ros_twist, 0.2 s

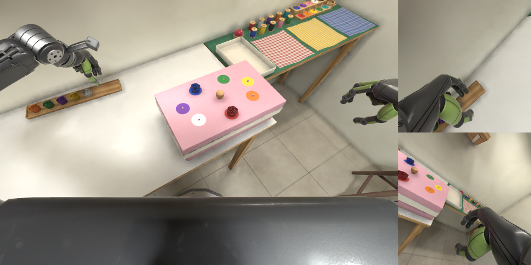R 342 -419 219, 26 1 -96, 93 25 26, 43, tips 15 18 124, 24 76 125, 6 76 125, -10 40 66, -21 39 59. L 548 382 143, 1 0 -100, -96 -27 -1, 37, tips 15 -21 124, 24 -73 125, 7 -73 125, -10 -40 66, -21 -39 59. Base. Head 0 62. Camera 85 0 570, 47 0 -88, 0 -100 0

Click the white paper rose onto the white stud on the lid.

right_twist: {linear: {x: 0.000, y: 0.002, z: 0.001}, angular: {x: 0.00, y: 0.00, z: 0.00}}
right_gripper: {position: 0.043}
right_thumb: {thumb_x: 0.000, thumb_y: 0.000, thumb_z: 0.000}
right_index: {index_x: 0.000, index_y: 0.000, index_z: 0.000}
right_middle: {middle_x: 0.000, middle_y: 0.000, middle_z: 0.000}
right_ring: {ring_x: 0.000, ring_y: 0.000, ring_z: 0.000}
right_little: {little_x: 0.000, little_y: 0.000, little_z: 0.000}
left_twist: {linear: {x: 0.046, y: 0.157, z: -0.061}, angular: {x: -0.01, y: 0.03, z: 0.22}}
left_gripper: {position: 0.037}
left_thumb: {thumb_x: 0.000, thumb_y: 0.000, thumb_z: 0.000}
left_index: {index_x: 0.000, index_y: 0.000, index_z: 0.000}
left_middle: {middle_x: 0.000, middle_y: 0.000, middle_z: 0.000}
left_ring: {ring_x: 0.000, ring_y: 0.000, ring_z: 0.000}
left_little: {little_x: 0.000, little_y: 0.000, little_z: 0.000}
cmd_vel: {linear: {x: 0.000, y: 0.000}, angular: {z: 0.00}}
head: {pan: 0.00, tilt: 0.00}
